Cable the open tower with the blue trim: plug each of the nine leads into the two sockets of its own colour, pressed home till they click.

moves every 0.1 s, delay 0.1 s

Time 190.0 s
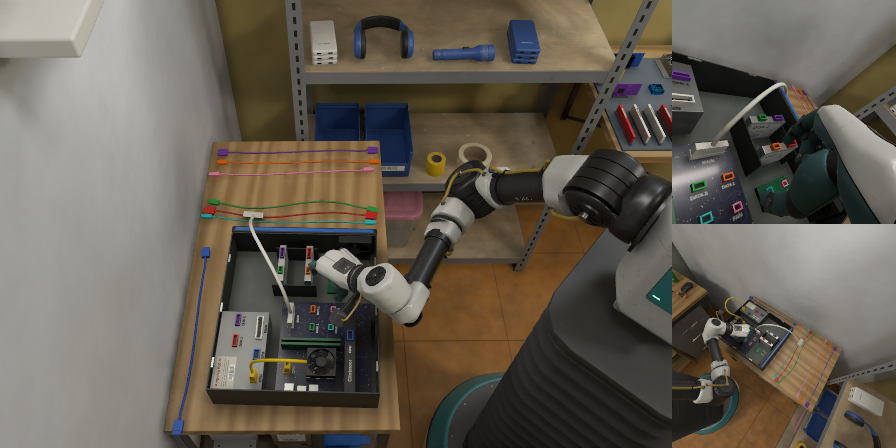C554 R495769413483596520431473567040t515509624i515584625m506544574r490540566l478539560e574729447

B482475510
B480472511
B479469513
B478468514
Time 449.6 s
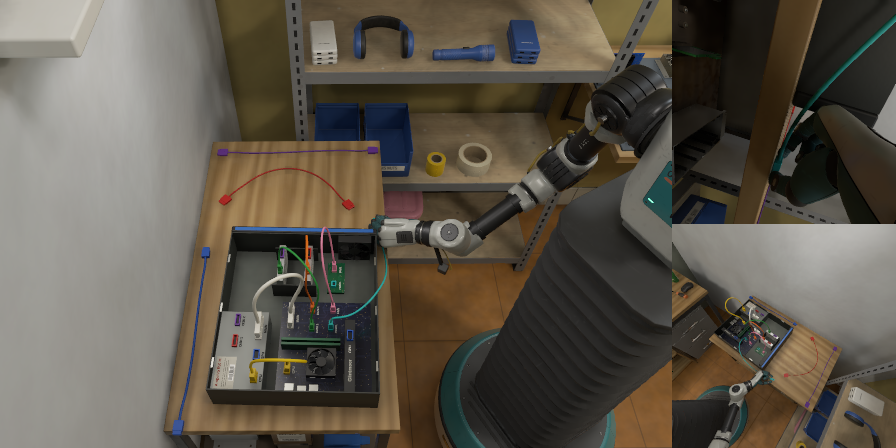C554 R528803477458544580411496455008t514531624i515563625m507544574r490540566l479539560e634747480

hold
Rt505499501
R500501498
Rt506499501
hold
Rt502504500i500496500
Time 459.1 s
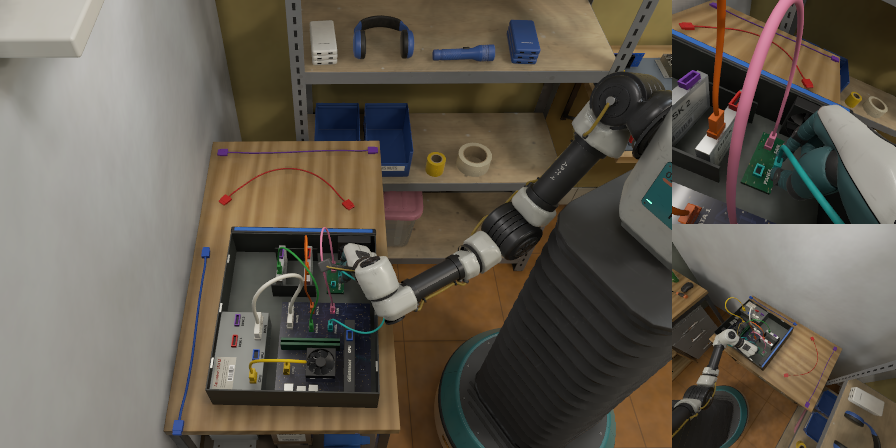C554 R505790430470595504503497600001t514536624i516558626m507545563r490543556l478542551e594742429

hold
hold
hold
R493500499501503500500
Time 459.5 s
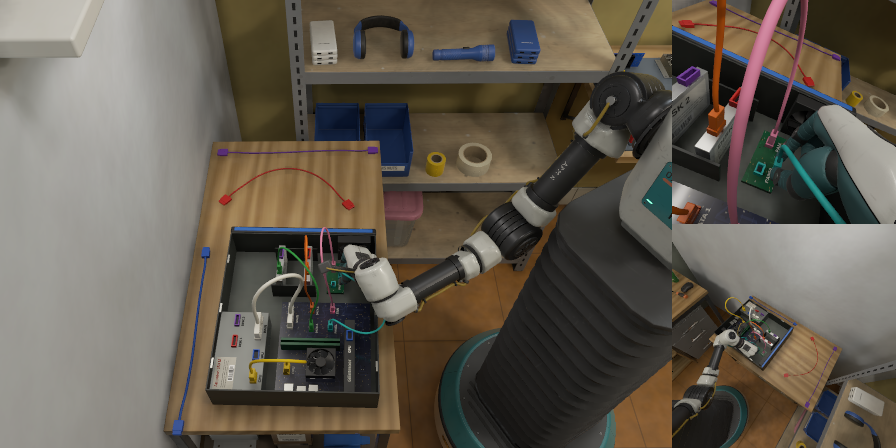C554 R505791430470595504503497600001t514536624i516558626m507545563r490543556l478542551e594742429

R486502499501505500500
R488500499501504500500
hold
hold
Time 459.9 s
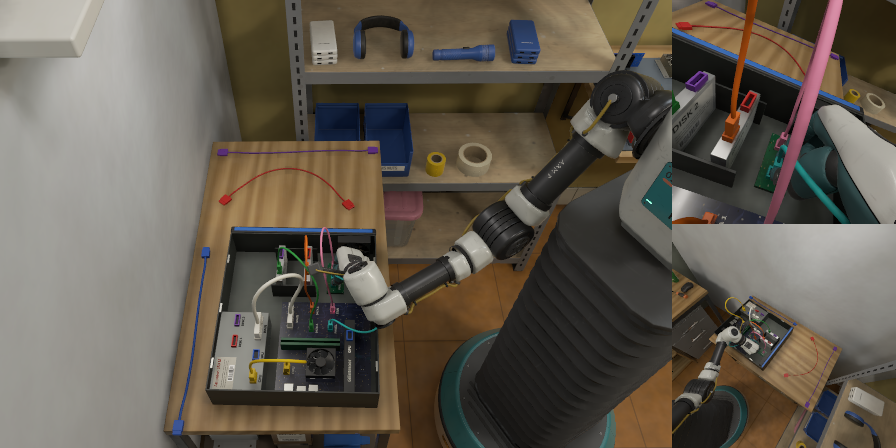C554 R500792430471595506508496600001t514536624i516558626m507545563r490543556l478542551e588738427

R502498500
hold
R502500500
R501500500499500501500
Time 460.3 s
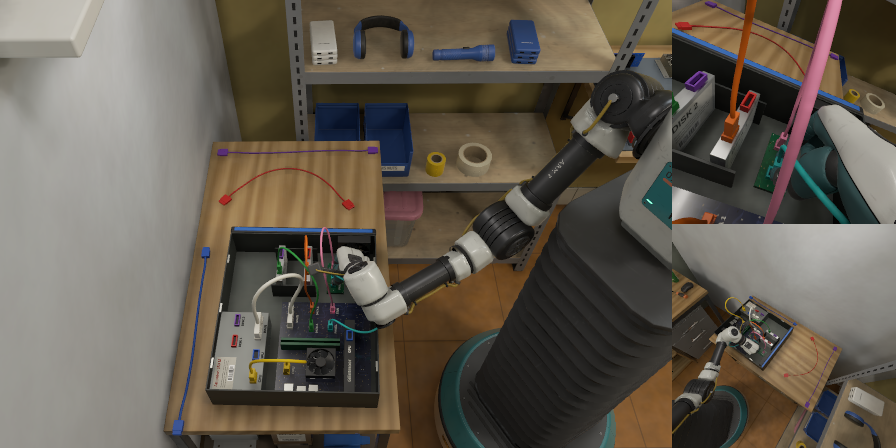C554 R500792430471595506508496600001t514536624i516558626m507545563r490543556l478542551e588738427

R502502500
R502502499
R502503499t502515495i502485494
R502504499t502518494i503483493
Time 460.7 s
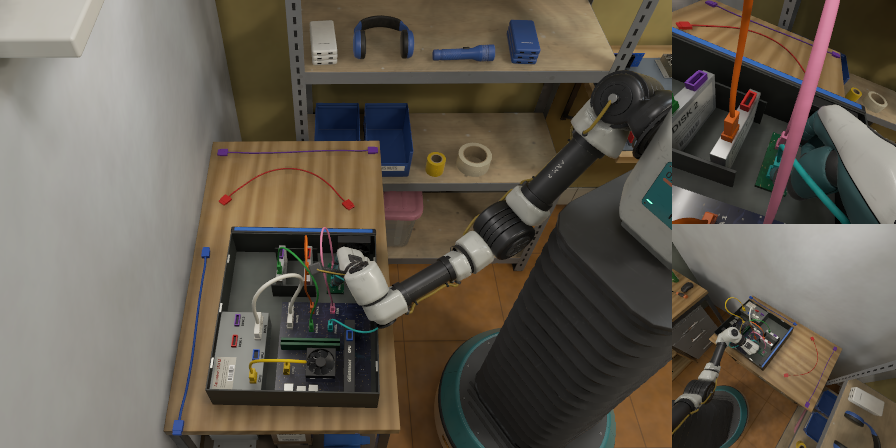C554 R500793430470595506508497600000t514536625i516557626m507545563r490543556l478542551e589738427

R502505500t503520493i504481492
R503506500t503523491i504479491
Rt503525490i503477489
Rt504527489i502474488
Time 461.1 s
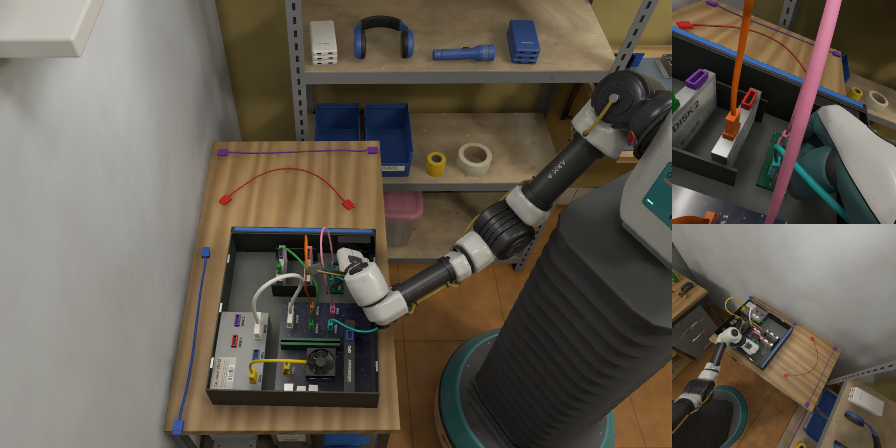C554 R500793430469595506508497600000t514536624i518557626m507545563r490543556l478542551e588738427

Rt504527489
Ri505475488
hold
R503503500
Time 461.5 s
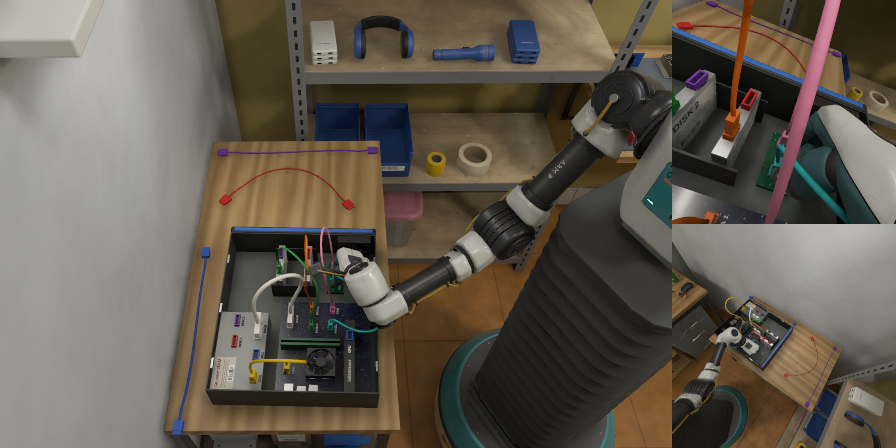C554 R500793430469595506508497600000t514536625i516556625m507545563r490543556l478542551e588738427

R503502500
R502502500
hold
R501504500
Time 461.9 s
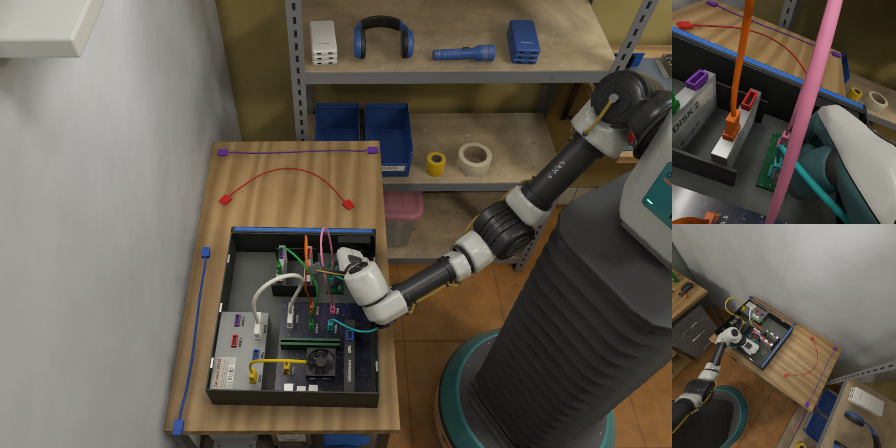C554 R500793430469595505508497600000t514536625i516556625m507545563r490543556l478542551e588738427

R502505500
R503506500
R504507500
hold
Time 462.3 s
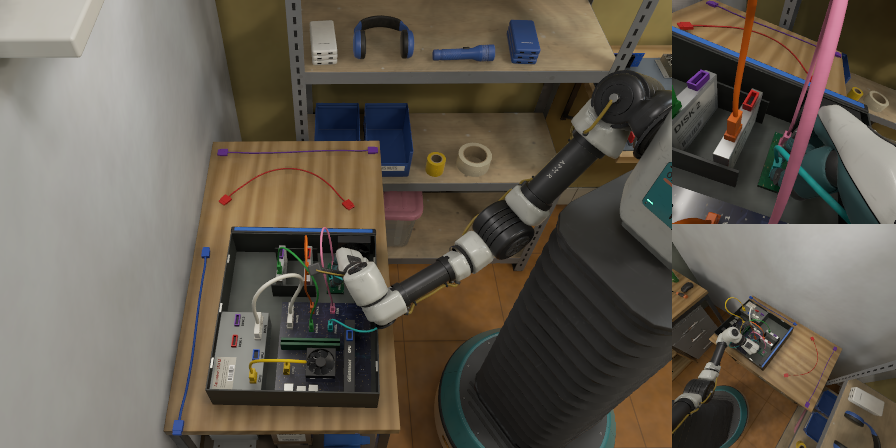C554 R500793430469595506508497600000t514536625i516556625m507545563r490543556l478542551e588738427

hold
R505505500
R506504500
R507504500
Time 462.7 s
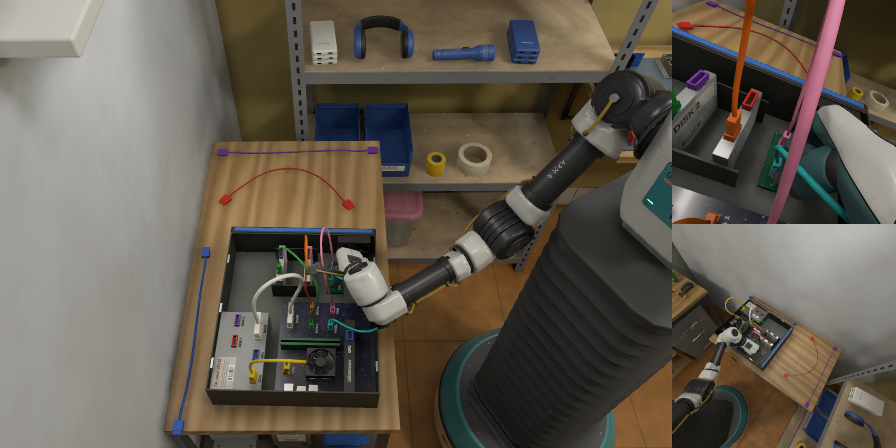C554 R500793430469595505508497600000t514536625i516556625m507545563r490543556l478542551e588738427

R507504500
hold
R506505500
R505506500
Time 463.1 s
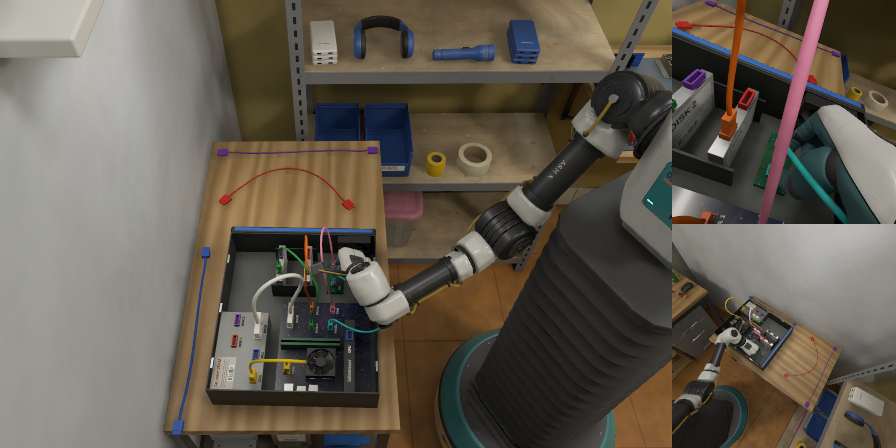C554 R501793430469595505508497600000t514536625i516556625m507545563r490543556l478542551e589739427

hold
hold
R504504500
R504502500
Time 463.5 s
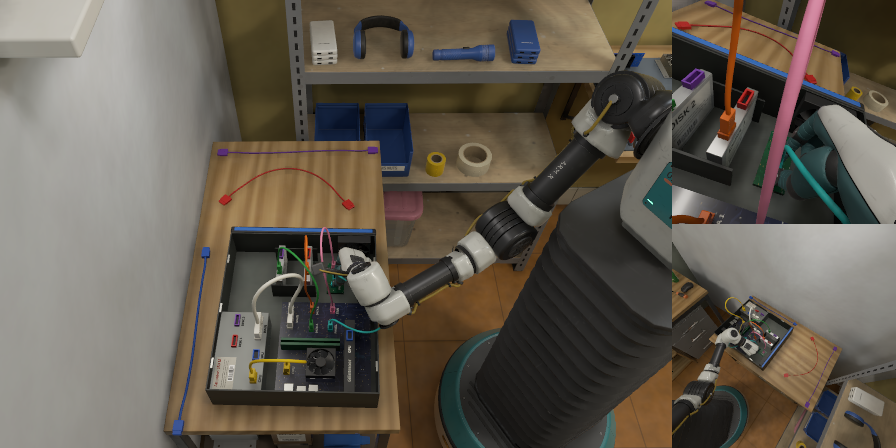C554 R501793430469595505508497600000t514536625i516556625m507545563r490543556l478542551e590739427

R503501500500503498500
R502500499500506499500
R501500499500507499500
R502500499501507499500
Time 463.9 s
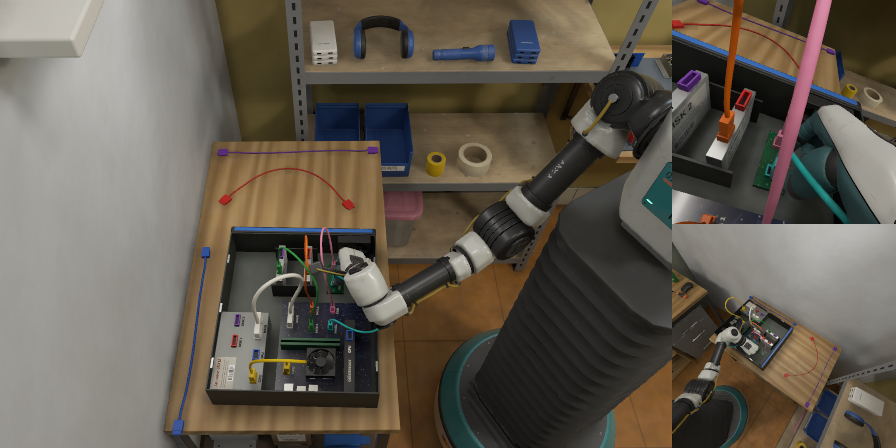C554 R501793430470595507513497599000t514536625i516556625m507545563r490543556l478542551e588738427

R502500500
R502500500500502500500
hold
R503500500
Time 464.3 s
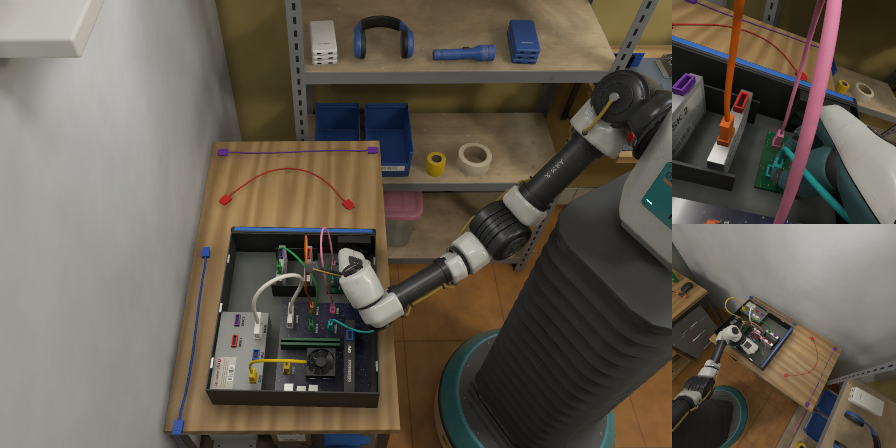C554 R501793430470595509518497598000t514536625i516556625m507545563r490543556l478542551e586736425

hold
R502499499
R502497500
R501496500500499499500
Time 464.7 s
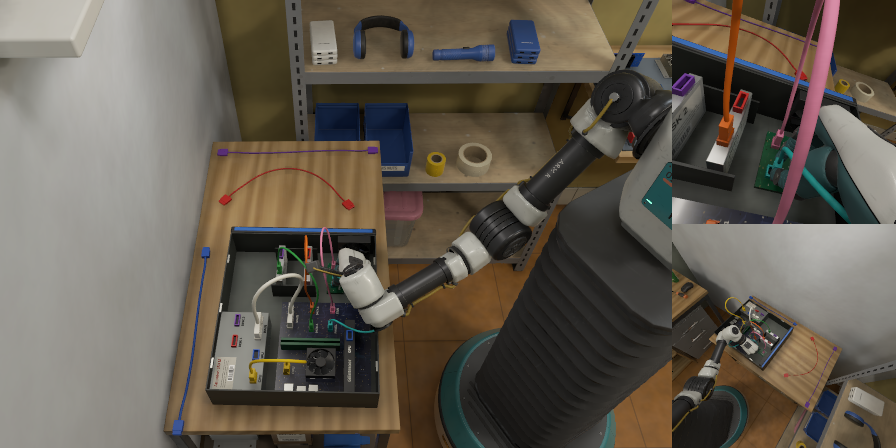C554 R501793430470595509518497598000t514536625i516556625m507545563r490543556l478542551e586736425

R500496500500498500500t504521492i504482492m500500499
R499497500500498500500t503514496i502488496
R500498500500498500500
hold
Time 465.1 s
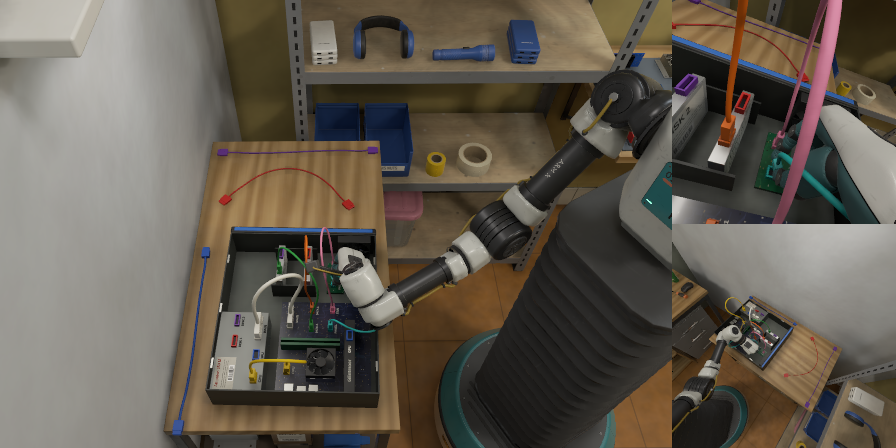C554 R501792430471595508516497599000t511536624i520556626m507545562r490543556l478542551e586736425

hold
hold
R501498500500503504500
R502498500499506507500t505513496i502488496
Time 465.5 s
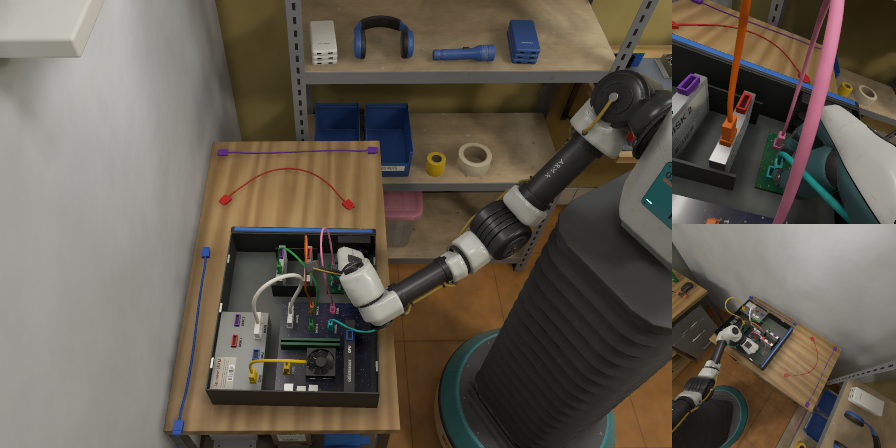C554 R500792430471595508515497599000t511536625i516557626m507545562r490543556l478542551e586737426

R502499499499508509500i502489496
R502498499498509509500t504512496
R502499499498509509500t504512497
R502498499498508508500i501490497
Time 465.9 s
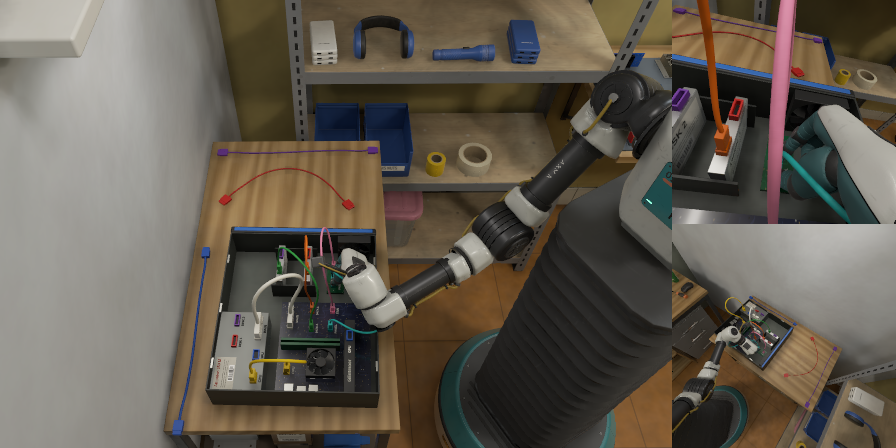C554 R500792430460591510527502596000t512535625i517557626m507545562r490543556l478542551e588737425

R502499500499505505500
hold
hold
hold
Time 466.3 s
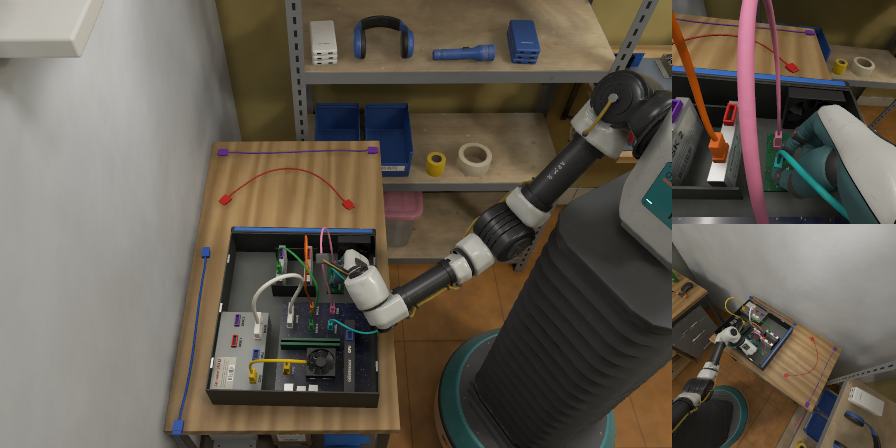C554 R500792430455589511532505594000t513536625i516558626m507545562r490543556l478542551e588738425

R501498499500494498500
R501497499500490497500
R501498499500492497500
R501499499500496499500
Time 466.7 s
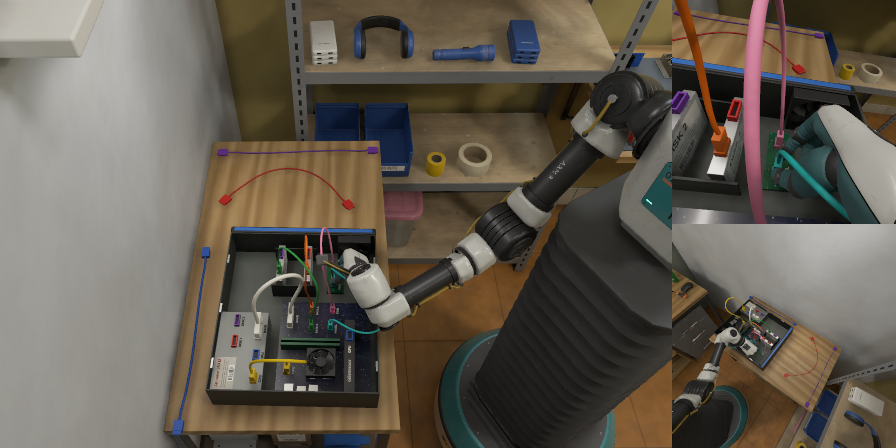C554 R500792430457590507524504597000t513536625i516558626m507545562r490543556l478542551e590739426

R501500499
R501501500
R501502500
R501503500
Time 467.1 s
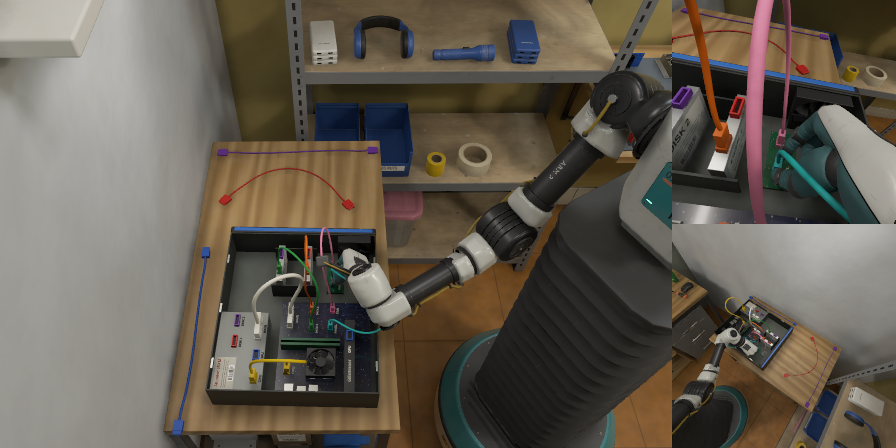C554 R500793430458590506522504597000t513536625i516558626m507545562r490543556l478542551e590739427

R502503500t503512496i501488496
R502504499t503514495i502486495
Rt503516495i502484494
Rt503518494i503482493
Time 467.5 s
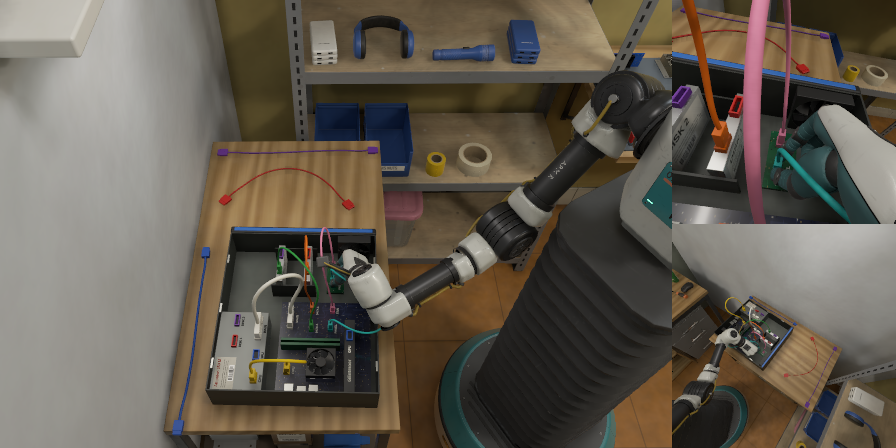C554 R500793430457590507522504597000t514536625i516557626m507545562r490543556l478542551e590739427

Rt503520493i503481492
R502503499t504521492i504479491
hold
R502502500500499500500
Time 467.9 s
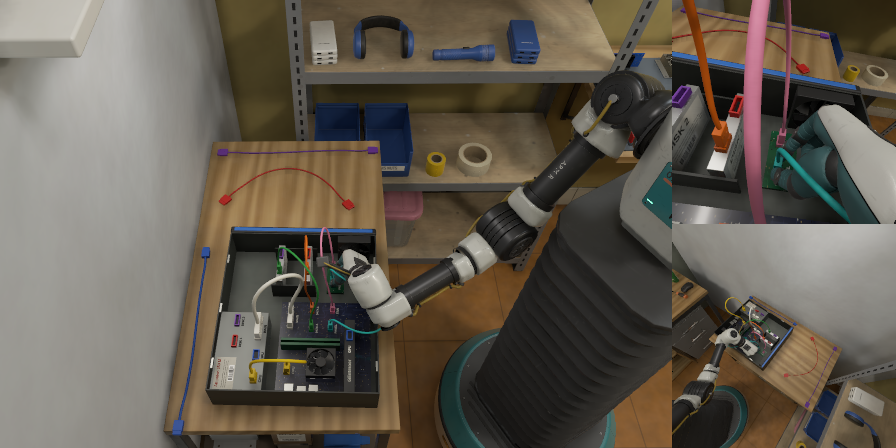C554 R500793430457590507522504597000t513536625i516557626m507545562r490543556l478542551e590739427

R502501500500497500500
R503500500500496499500
R503501500500497499500
hold
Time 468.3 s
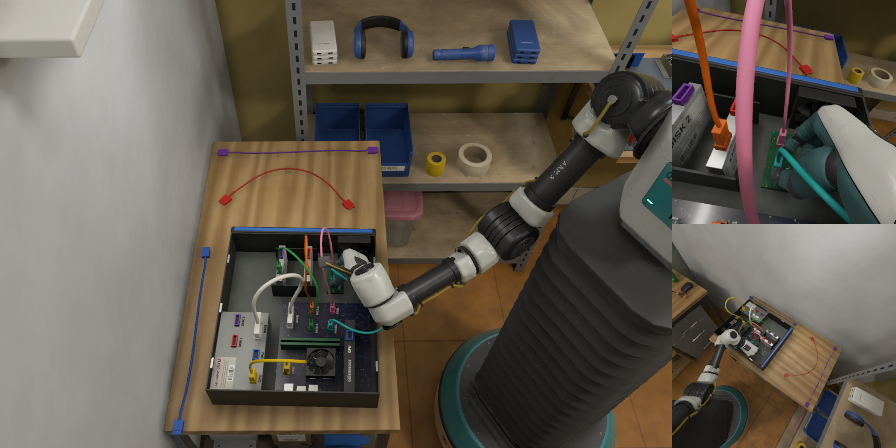C554 R500793430457590505519504598000t514536625i516557626m507545562r490543556l478542551e591740428

R502503500
R502504499
R502505499
hold
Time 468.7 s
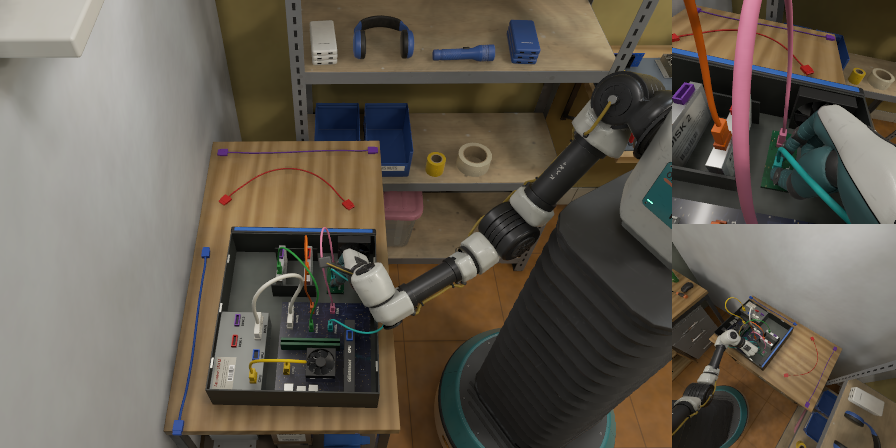C554 R500794430457590505518504598000t514536625i516557626m507545562r490543556l478542551e592740428

hold
R502503499502499499500
R502502498504499499500
R503502498506499500500
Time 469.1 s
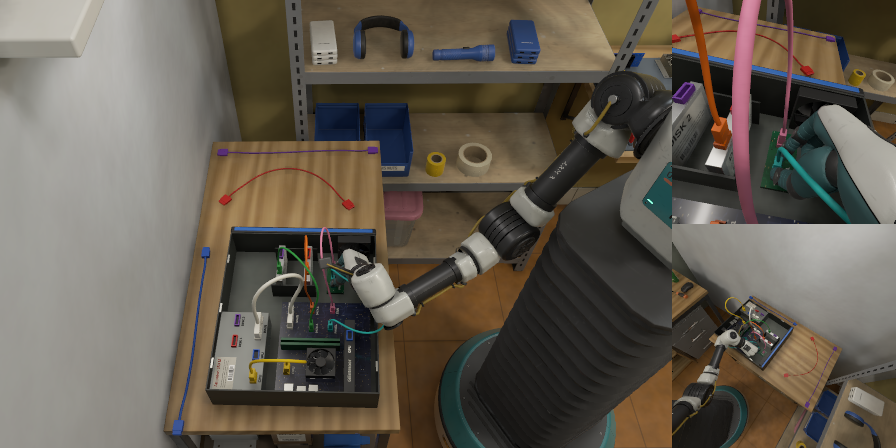C554 R500794430457590506517502598000t514536625i516557626m507545562r490543556l478542551e592740428

R503502498506499500500
R502504498
R502505499
R502506499
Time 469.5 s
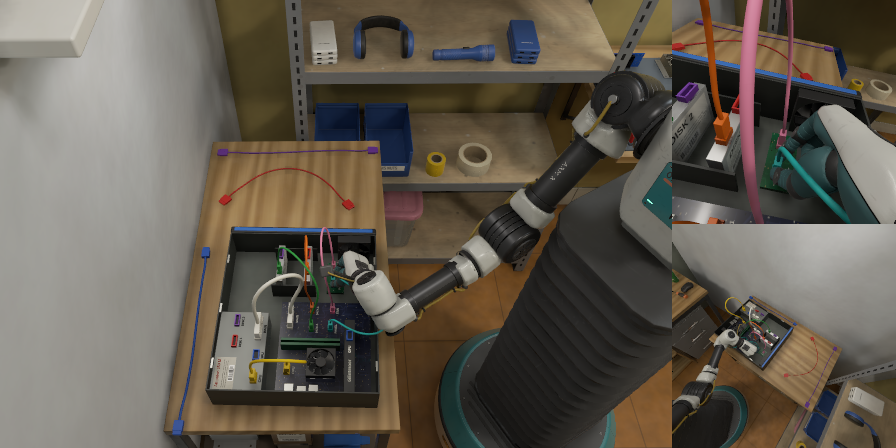C554 R501794430456589511516496599000t514536625i516557626m507545562r490543556l478542551e591740426

R502506499
hold
hold
R502507499t503525490i504476489m500500501
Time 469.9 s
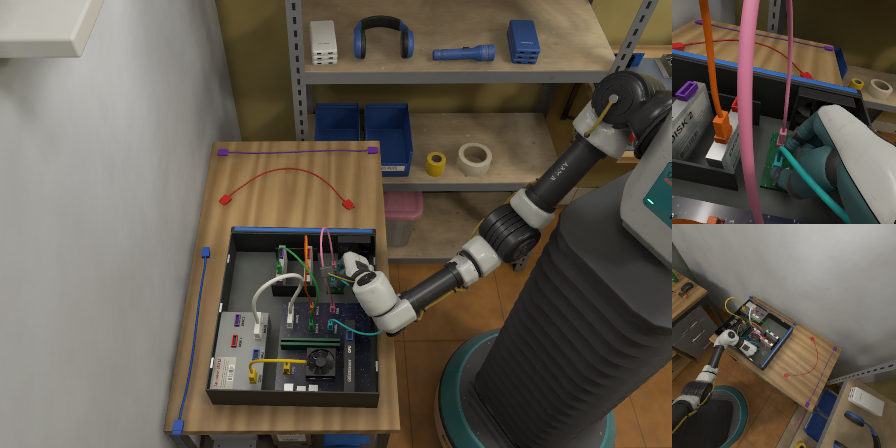C554 R501794430456589511516496599000t514536625i516557626m507545562r490543556l478542551e591740426

R502509499t505535483i507466482
R502510499t505537481i507464480
R502510499i507464479
R502511499
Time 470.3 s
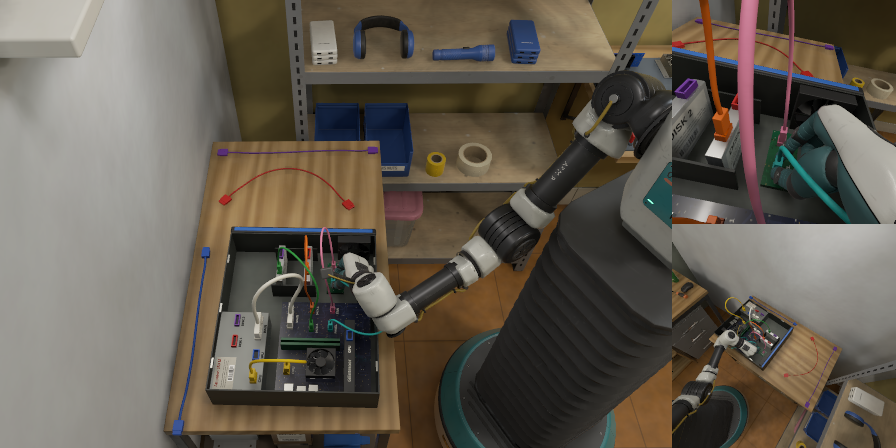C554 R501795430456589511516496599000t514537624i516557626m507545563r490543556l478542551e591739426

R502512499
R502512499500500498500
hold
hold
R502508500
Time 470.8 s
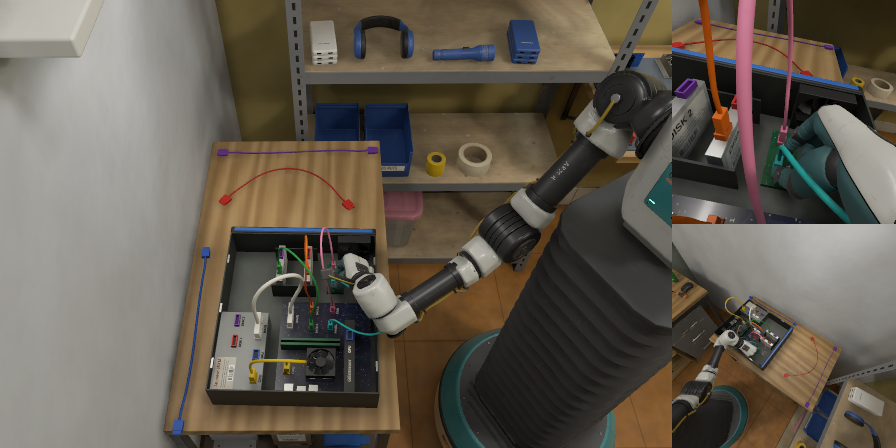C554 R501795430456589512517496598000t514538624i516557626m507545563r490543556l478542551e590739425

R502505500
R502502500
R502500499i507464480
Rt504527488i505473486m500500502r500499502l501499501
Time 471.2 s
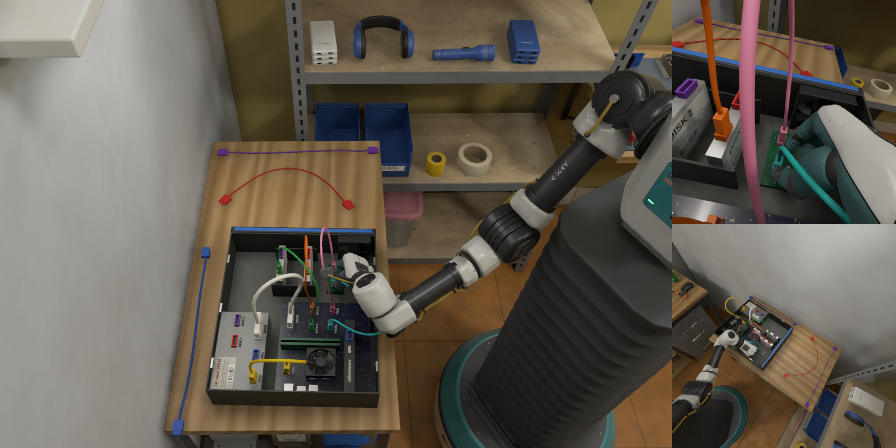C554 R501795430456589511516496599000t514537624i516557626m507545563r490543556l478542551e591739425

Rt502508497i501491496m500497505r500498506l501498505
Rt501494500i499505499m499499509
Rt501492500i499506500r500499507
Rt501492500i499507500m500500505r500499505l500500502
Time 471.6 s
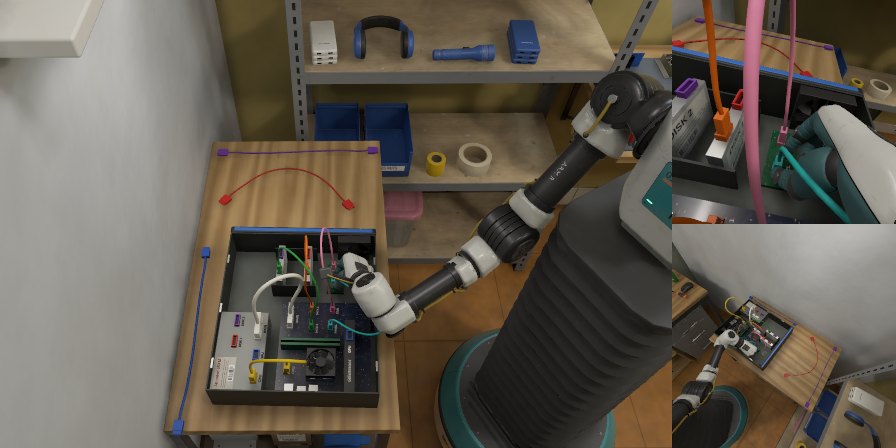C554 R501795430457590511516496599000t514536624i516559625m507543569r490541561l479540555e591739425

Rt501496500m500500502r500499503
Ri500501500m500500502r500500501l500500502
R501497500t500501500i500499500
R501494500
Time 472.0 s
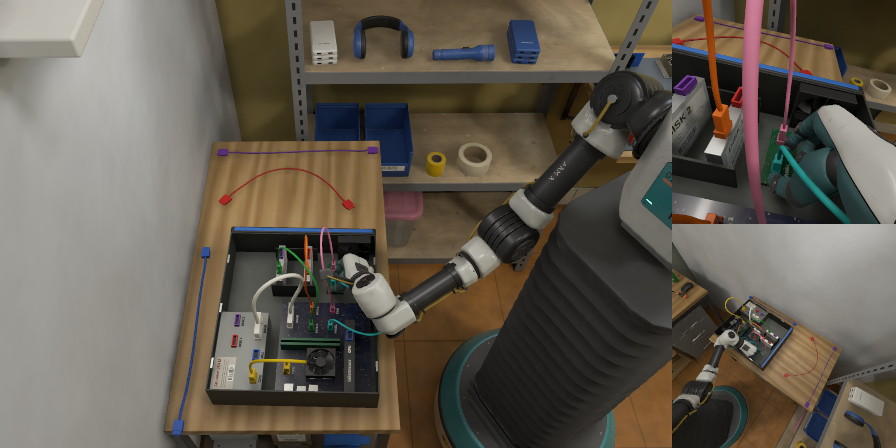C554 R501796429457590511516496599010t515529624i515565625m506543574r490540566l478540557e591739425

R501491500l500499501
R501486500
R502481500
R508474502l501500501
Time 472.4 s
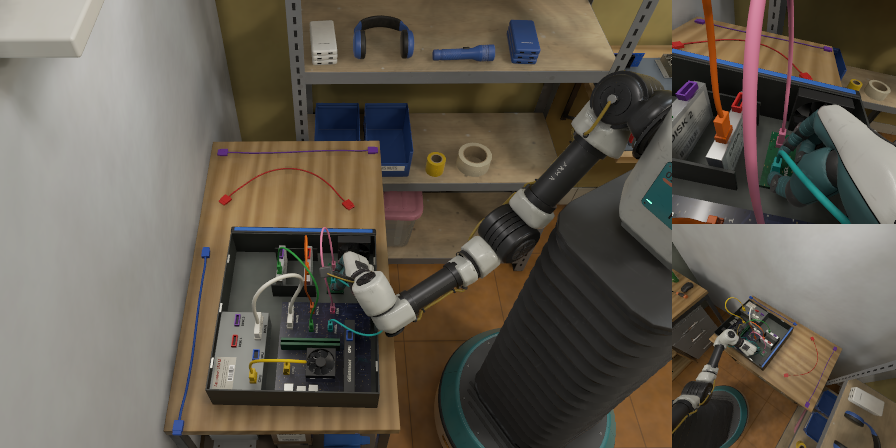C554 R501793430457590511516496599009t515530624i515564625m506543574r490540566l478539559e592740426

R515469505
R519465506
R519464506
R519465506
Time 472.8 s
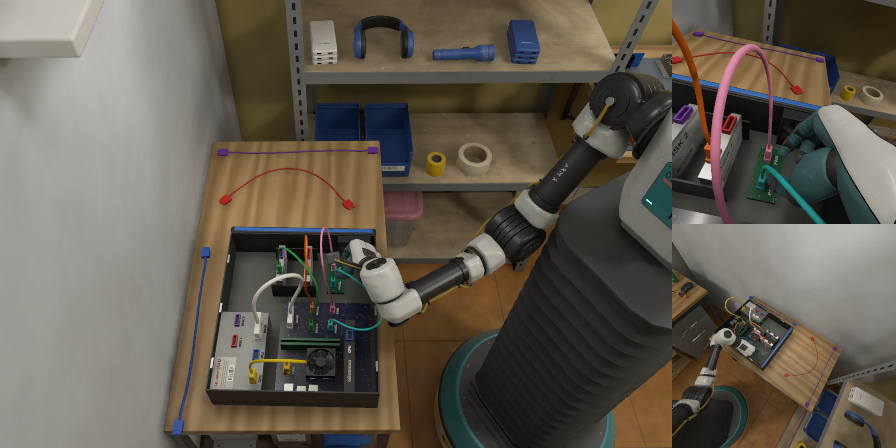C554 R505781431457590511516496599009t515530624i515564625m506543574r490540566l479539560e597743428

R518468506
R512479504
hold
hold
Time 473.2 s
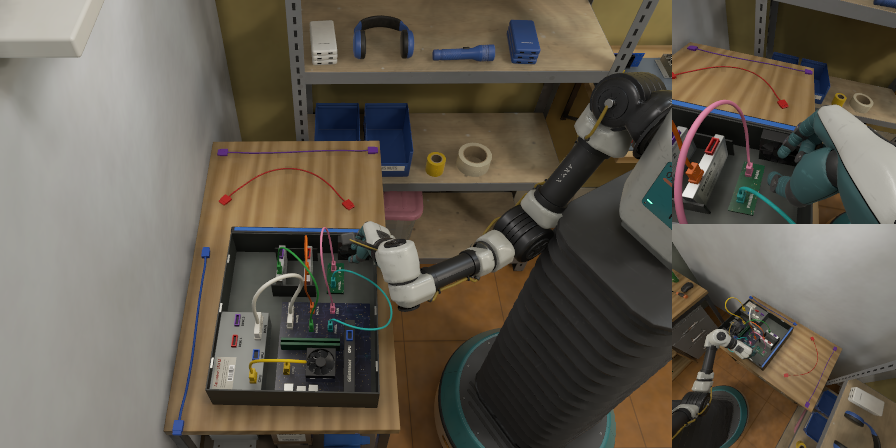C554 R512769434457590511516496599009t515530624i515564625m506543574r490540566l479539560e601746430

R500499499
hold
hold
R505490505500499499500t500487500i500512500
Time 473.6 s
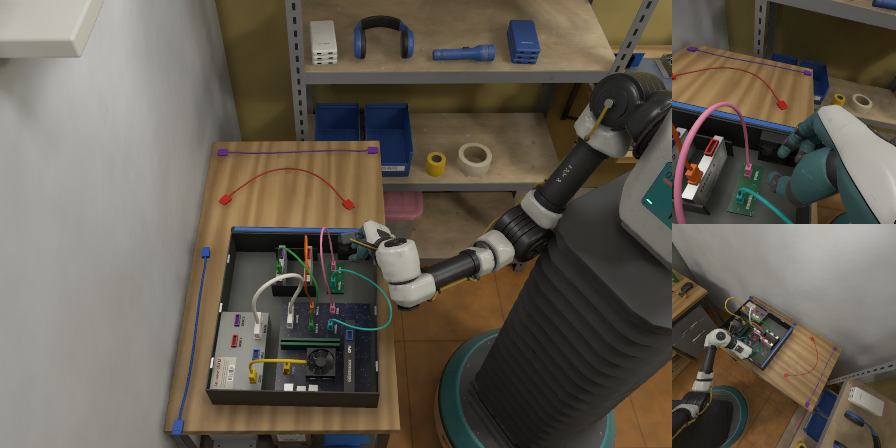C554 R512769434457590511516496599009t515530624i515564625m506543574r490540566l479539560e601746430

R507484513500497497500t500485500i500515500
R502487528501492492500t500487500
R494495541502486487500
R489498551503481484500t500498500
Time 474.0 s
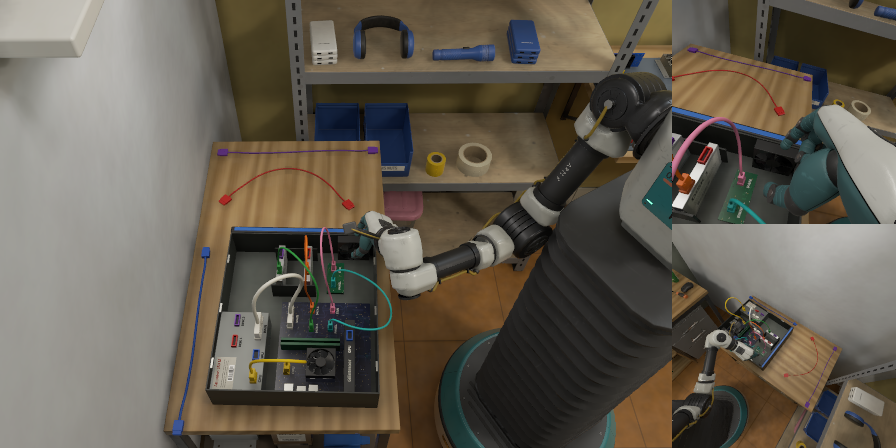C554 R513766439461592509511495599029t515516624i515577625m506544575r490540566l479539560e601746435

R487497554504477483500
R488493551505476482500
R490489547505476482500
R492485543506475483500
